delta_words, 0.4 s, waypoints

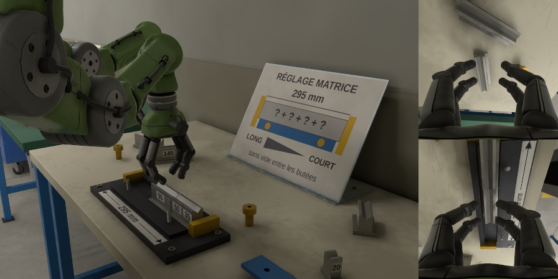R -95 342 866, 2 100 2, -83 3 -56, 29, tips 18 -24 146, 18 21 145, -18 22 145, -18 -22 146. L -184 331 1287, 0 100 -1, -77 -1 -64, 44, tips 18 30 147, 18 -30 147, -18 -30 147, -18 29 147. Base. Camera 441, 0 29 96, 100 1 0

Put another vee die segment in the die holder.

R right 70 up 20 near 50 tipaway 0 open 11t500495501i500507501m500507501r500494501 L left 18 down 22 away 46 tipaway 1 ccw 6 open 1t500500500i500500500m500501500r500500500 B500500500
